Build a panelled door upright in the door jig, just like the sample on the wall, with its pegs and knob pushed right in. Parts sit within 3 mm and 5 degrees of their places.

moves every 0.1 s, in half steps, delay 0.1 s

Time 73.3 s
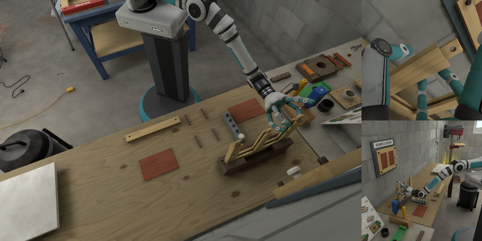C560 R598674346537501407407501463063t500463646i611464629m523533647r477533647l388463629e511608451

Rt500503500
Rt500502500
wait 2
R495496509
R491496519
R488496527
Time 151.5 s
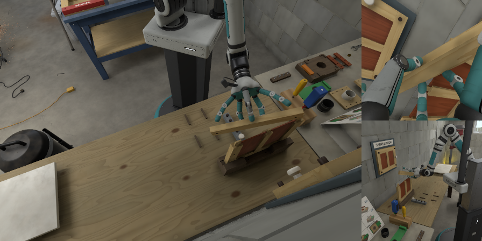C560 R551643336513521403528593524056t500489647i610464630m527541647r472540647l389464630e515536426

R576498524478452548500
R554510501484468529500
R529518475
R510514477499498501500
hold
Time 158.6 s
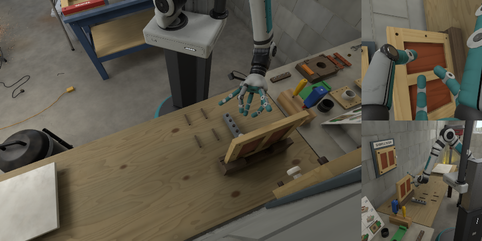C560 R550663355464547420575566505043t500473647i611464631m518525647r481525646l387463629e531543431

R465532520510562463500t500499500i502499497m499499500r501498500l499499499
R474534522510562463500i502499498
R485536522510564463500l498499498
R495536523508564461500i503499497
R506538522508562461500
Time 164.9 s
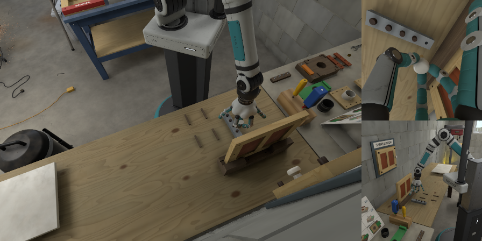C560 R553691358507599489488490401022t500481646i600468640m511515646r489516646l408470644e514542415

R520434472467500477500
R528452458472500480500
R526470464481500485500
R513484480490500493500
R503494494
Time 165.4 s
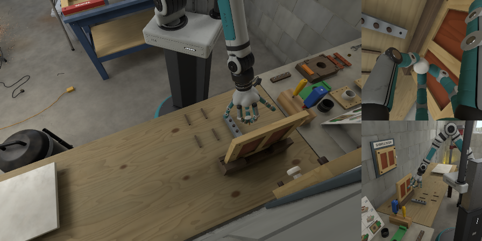C560 R557674353526589463483466407022t500481646i599468640m511515646r489516646l408470644e508533424

hold
hold
Rm494494496r505492495l501500500
hold
hold
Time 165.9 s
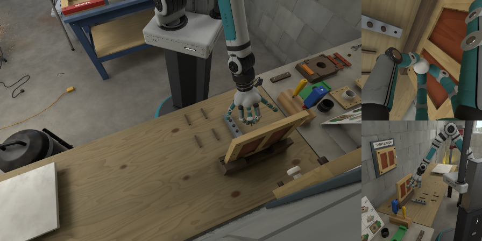C560 R558673352526589462483465408022t500481646i599468640m511515646r489516646l409471644e508533424

R496498502r505492496l502501501
hold
hold
hold
B497498500
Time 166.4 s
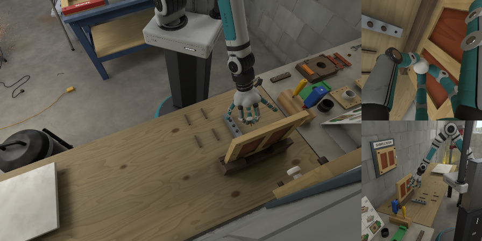C560 R557673352526589462483465408022t500481646i599468640m511515646r488515646l411471645e508533424

B489493500
B478486500
B468479500
B459473500
B452469500
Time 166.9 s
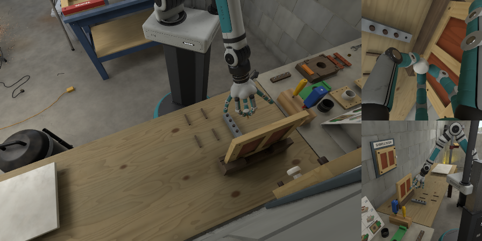C560 R555673365526589462483465408022t500481646i599468640m511515646r488515646l411471645e506533434

Rm496493497r507492495 B449468500
B450468500
B453469500
B457472500
B465477500
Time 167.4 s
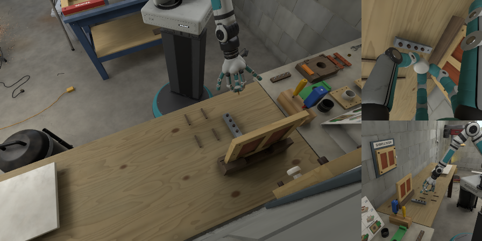C560 R551673397526589462483465408022t500480646i599468640m512515646r489516646l411471645e501533466

R499500499 B475484500
B486491500
hold
hold
Rm494494496r505492495
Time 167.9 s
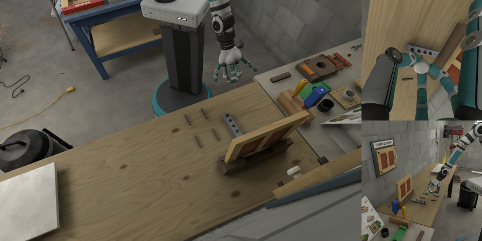C560 R549673409526589462483465408022t500480646i599468640m512515646r489516646l411471645e499533479

hold
hold
hold
hold
hold
R495502473491504492500
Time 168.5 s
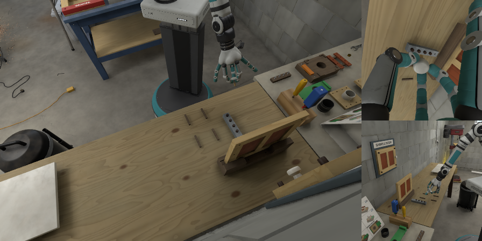C560 R549673408526589462483465408022t500480646i599468640m511515646r489515646l411471645e499533479

R491506445481506485500
R483508421474508481500
R477506407467512477500
R472504401462512476500
R469500401459512476500
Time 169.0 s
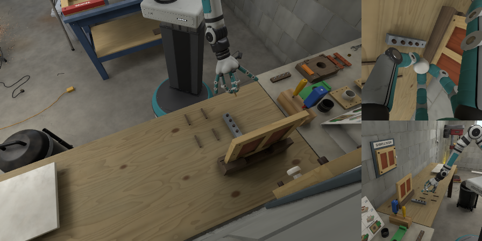C560 R547675391535576445472452417022t500480646i599468640m511515646r489515646l411471645e499539471

R469500401459512476500
R469504398459512476500
R472508398458512477500
R472512401460512479500
R470516412461512480500
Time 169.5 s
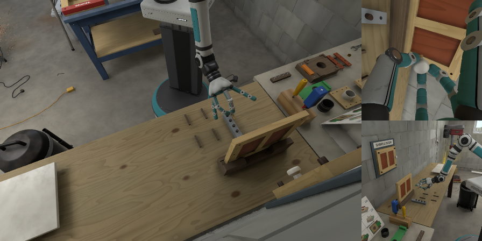C560 R539676362541542419451434442022t500480646i599468640m511515646r489515646l411471645e498556453

R467520423461512480500
R465524435463510482500
R465526443465510484500
R481522455478506491500
R500514467491502497500
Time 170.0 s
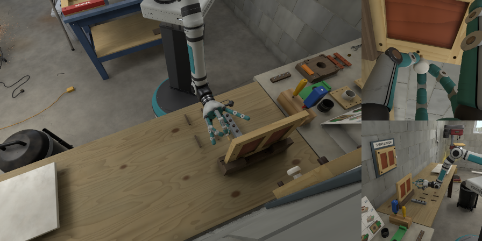C560 R531681340536505407435430471022t500480646i599468640m511515646r489515646l411471645e496584439

R505504483497502500500
R503500497
hold
hold
hold
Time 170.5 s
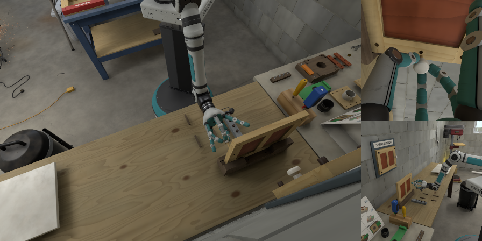C560 R531683335535501406434429475022t500480646i599468640m511515646r489515646l411471645e496591437

hold
R500496503
hold
R500496503
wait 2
R501500501499500499500
R504502498496500499500
R504500496
R503498494
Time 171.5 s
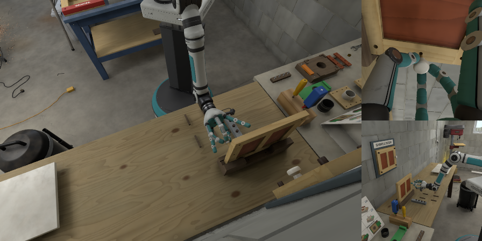C560 R532683335535499406434429476022t500480646i599468640m511515646r489515646l411471645e496592437

R501498496
R501498496
hold
R500496500
hold
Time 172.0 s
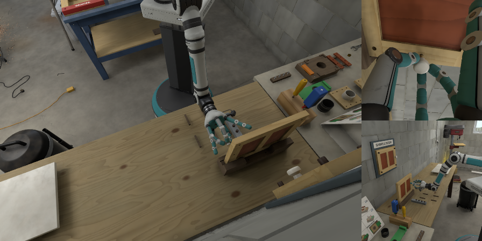C560 R533684333535499406434429476022t500480646i599468640m511515646r489515646l411471645e496593437

R500496500
hold
Rm495493496r507493496
R500496503
R500498503
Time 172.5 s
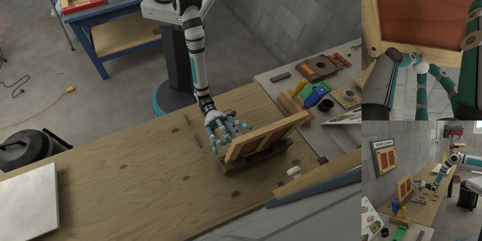C560 R533684332535499406434429476022t500480646i599468640m511515646r489516646l411471645e496593437

hold
R499498501
hold
R500496500
R500496500
R500496500
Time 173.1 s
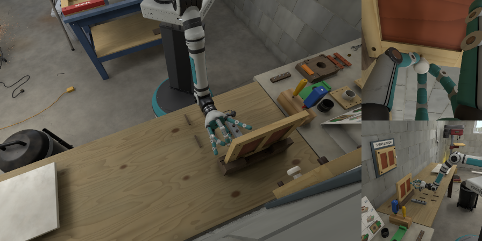C560 R533684332535499406434429476022t500480646i599468640m511515646r489516646l411471645e497594437

Rr506492495
hold
hold
R501498499
R503498494
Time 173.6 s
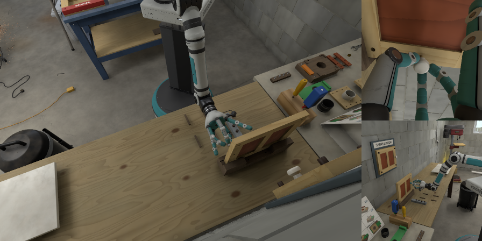C560 R533684332535499406434429476022t500480646i599468640m511515646r489516646l411471645e497594437

R503498491
R503496491
R503496494
R503498494
R503498494
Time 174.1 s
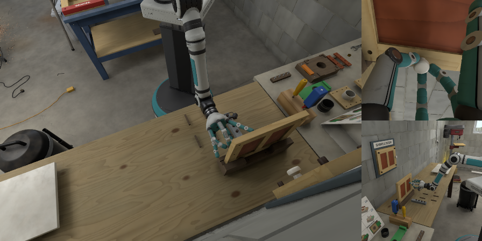C560 R534684329535499406434429476022t500480646i599468640m511515646r489516646l411471645e497595437

R501496496
R501496499
hold
hold
Rt500506497m495495497r504494496
Rt500502499m498498499r501498499
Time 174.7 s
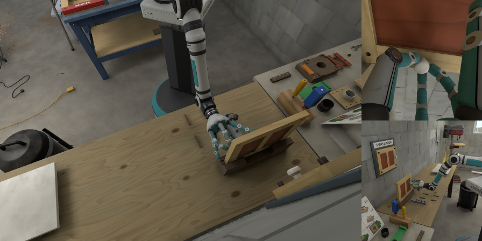C560 R535684328535499406434429476022t500480646i599468640m511515646r489516646l411471645e497596437

Rt500499500m500501500r500501500
Rm501501500r500501500
Rt500499500r500501500
Rm501501500
Rt500497500m502502500r498502500
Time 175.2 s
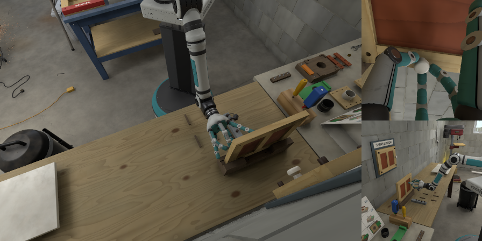C560 R535684328535499406434429476026t500479646i599468640m512516647r488517646l411471645e497596437

Rt500493500i504499497m504506500r495506500l492497496
Rt500493500i507498495m504506500r494507500l487495492
Ri510497492r496505500l482494488
Ri509497492m502503500l485495489
Rl489496491
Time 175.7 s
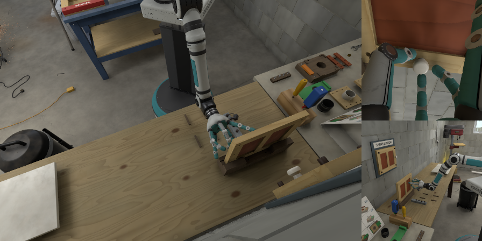C560 R535684328535499406434429476041t500471646i606466635m516522647r483523646l397467637e497596437

R499496504i505498496l493498494
R496496510
R492496517
R491498522
R491498524
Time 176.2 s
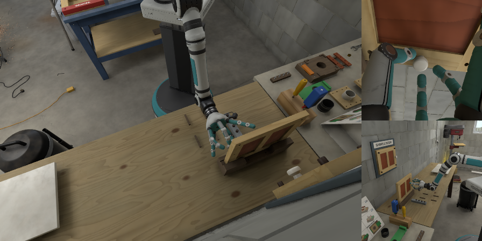C560 R534683330535499406434429476042t500471646i612463630m517523646r483524646l388464630e497595437

R492498523
R494496519
R495496512
hold
hold
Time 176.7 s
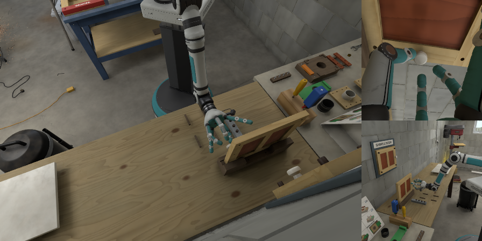C560 R532684334535499406434429476042t500471646i612463629m517523646r483524646l388464630e496593437

hold
R506498508513498495500t500503500m498498500r502498500
R512500514528500493500t500505500m497496500r503496500
R515500525541502491500
R516500539549502488500t500505500m497496500r503496500
R512500552553506490500t500504500m497496500r503496500
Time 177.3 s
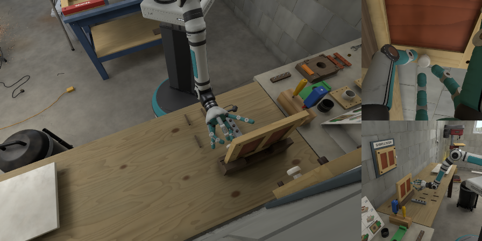C560 R534684336535511407431436466036t500474646i612463629m516521647r485522646l388464630e498584439

R508502559555508491500t500502499m499498499r501498499
R508506562552510491500t500510495i497501503m494492496r505492496l503501503
R508512559552512491500t500501500i501500500m499499500r501498500l499500499
R510518553552514494500t500506498i498501501m497495498r503496498l501500501
R512522543549514497500t500509495i497501503m494492495r506493495l505501504
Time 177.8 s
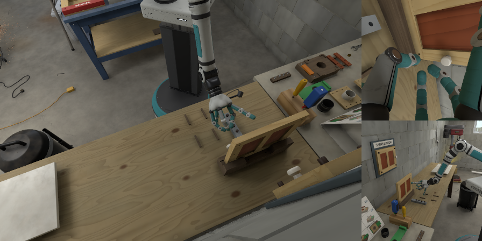C560 R537688352531555423422469446019t500484644i612464630m510514645r489514644l389464631e499564448

R515526536545512501500t500498501i501500499m500501501r500501501l499499499
R518526528544508505500t500494504m503504503r498503503
R521526519541504508500t500491505
R523526513537502513500
R526526510539506511500i504499496
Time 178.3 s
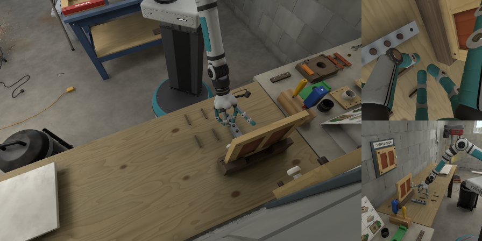C560 R542696362522584450417490446022t500481646i610465632m511515646r489515646l388463630e502563450

R526526508540512510500r499501500
R526522510540516510500
R525516515539518511500
R521508522539520514500
R517506526536520514500
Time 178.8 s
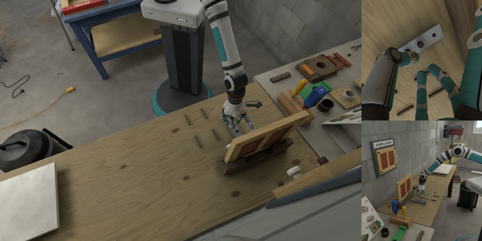C560 R549704365509598482411500454025t500479646i611465631m512516647r488516646l388463629e508576446

R509522519523514510500
R503536511509506505500
R500526506
R499506504500500500500
hold
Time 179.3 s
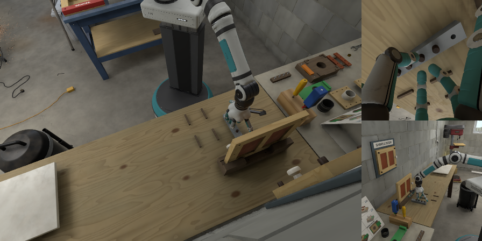C560 R551710369500600500407500464025t500479646i611465631m512516647r488517646l388463629e511589444

hold
R497506503
R497514503
R497518503
R500520503
